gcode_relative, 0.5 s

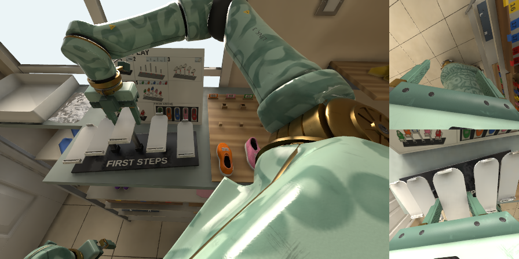R 510 -163 976, 1 -1 -100, -72 -69 0, 57. L 376 166 660, 0 0 -100, 0 -100 0, 110. Base. Head -50 49. Camera 147 -59 1297, 42 -50 -76, -76 -65 0

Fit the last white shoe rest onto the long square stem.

T1 G91 G1 X0.1 Y-0.1 Z-6.6 A0.0 B0.0 C0.0 S47.2
